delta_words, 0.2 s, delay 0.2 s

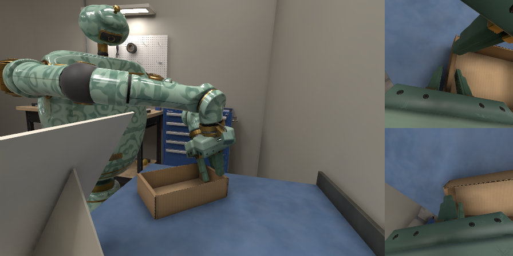R 89 228 540, 23 96 14, -82 27 -50, 0. L 70 267 583, 28 85 -46, -86 0 -52, 30. Base. Camera 1160, 1 19 98, 100 -4 0

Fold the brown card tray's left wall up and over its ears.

R left 37 up 28 near 18 tipnear 3 tipleft 2 open 15 L left 8 up 19 away 12 tipaway 0
